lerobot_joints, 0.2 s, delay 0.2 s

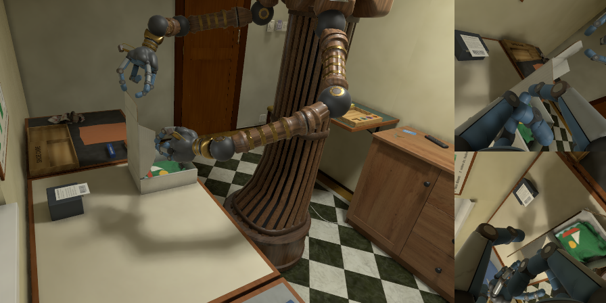R joints 26 76 -83 89 57 -69 -119, 870 12 1182, 49 25 -83, -86 2 -50, 37, tips 0 -26 177, -26 0 114, 0 30 179, -140 0 161. L joints 58 63 -101 70 -24 42 -102, 837 234 1045, 46 -85 -26, 12 -23 97, 2, tips 0 9 176, -26 0 113, 0 -12 179, -139 0 161. Torso joints 504. Base. Camera 1173 1208 1568, -49 -74 -47, -86 51 9
{"right_j1.pos": 26.4, "right_j2.pos": 76.4, "right_j3.pos": -82.6, "right_j4.pos": 89.1, "right_j5.pos": 56.5, "right_j6.pos": -69.4, "right_j7.pos": -119.4, "right_grip.pos": 19, "right_thumb_x.pos": 0.0, "right_thumb_y.pos": -26.5, "right_thumb_z.pos": 176.9, "right_index_x.pos": -25.7, "right_index_y.pos": 0.0, "right_index_z.pos": 113.7, "right_middle_x.pos": -0.2, "right_middle_y.pos": 30.3, "right_middle_z.pos": 178.7, "right_ring_x.pos": -139.7, "right_ring_y.pos": -0.1, "right_ring_z.pos": 160.7, "left_j1.pos": 58.2, "left_j2.pos": 63.0, "left_j3.pos": -101.4, "left_j4.pos": 69.6, "left_j5.pos": -23.9, "left_j6.pos": 41.8, "left_j7.pos": -102.1, "left_grip.pos": 1, "left_thumb_x.pos": 0.0, "left_thumb_y.pos": 9.0, "left_thumb_z.pos": 176.3, "left_index_x.pos": -25.7, "left_index_y.pos": 0.0, "left_index_z.pos": 113.1, "left_middle_x.pos": -0.2, "left_middle_y.pos": -12.3, "left_middle_z.pos": 179.2, "left_ring_x.pos": -138.6, "left_ring_y.pos": 0.0, "left_ring_z.pos": 161.3, "t1.pos": 504.0, "forward.pos": 0.0, "left.pos": 0.0, "turn_left.pos": 0.0}

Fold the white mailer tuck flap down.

{"right_j1.pos": 26.1, "right_j2.pos": 74.6, "right_j3.pos": -83.5, "right_j4.pos": 87.4, "right_j5.pos": 55.5, "right_j6.pos": -67.8, "right_j7.pos": -120.1, "right_grip.pos": 19, "right_thumb_x.pos": 0.0, "right_thumb_y.pos": -27.2, "right_thumb_z.pos": 176.6, "right_index_x.pos": -25.1, "right_index_y.pos": 0.0, "right_index_z.pos": 114.0, "right_middle_x.pos": -0.3, "right_middle_y.pos": 30.0, "right_middle_z.pos": 178.6, "right_ring_x.pos": -139.2, "right_ring_y.pos": -0.1, "right_ring_z.pos": 160.5, "left_j1.pos": 58.2, "left_j2.pos": 63.0, "left_j3.pos": -101.4, "left_j4.pos": 69.6, "left_j5.pos": -23.9, "left_j6.pos": 41.8, "left_j7.pos": -102.1, "left_grip.pos": 1, "left_thumb_x.pos": 0.0, "left_thumb_y.pos": 9.3, "left_thumb_z.pos": 176.7, "left_index_x.pos": -25.6, "left_index_y.pos": 0.0, "left_index_z.pos": 113.1, "left_middle_x.pos": -0.2, "left_middle_y.pos": -12.4, "left_middle_z.pos": 179.0, "left_ring_x.pos": -139.7, "left_ring_y.pos": 0.0, "left_ring_z.pos": 160.4, "t1.pos": 504.0, "forward.pos": 0.0, "left.pos": -0.1, "turn_left.pos": 0.0}
